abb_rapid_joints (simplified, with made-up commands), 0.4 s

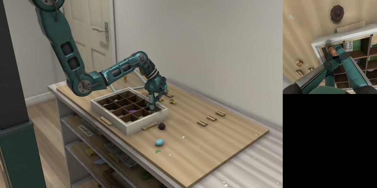R joints 7 8 99 -25 -74 -143, 473 -93 67, 1 -1 -100, -72 70 -2, 37, tips 0 35 135, 19 11 163, -20 12 163. Torso joints 792. Base. Camera -257 -938 694, 54 71 -45, 79 -61 -1
MoveAbsJ [6.9,7.8,99.3,-24.5,-73.9,-143.0], v10, fine, tool0;
g_MoveTo 37.1;
Set_thumb [0.0,34.9,134.7];
Set_index [19.2,11.1,162.6];
Set_middle [-20.4,11.8,162.9];
Set_torso [792.0];
Set_base [0.0,0.0,0.0];

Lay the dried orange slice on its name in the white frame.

MoveAbsJ [6.9,7.6,97.6,-24.8,-72.1,-142.1], v30, fine, tool0;
g_MoveTo 38.9;
Set_index [-20.8,-11.9,140.6];
Set_middle [20.2,-11.7,141.4];
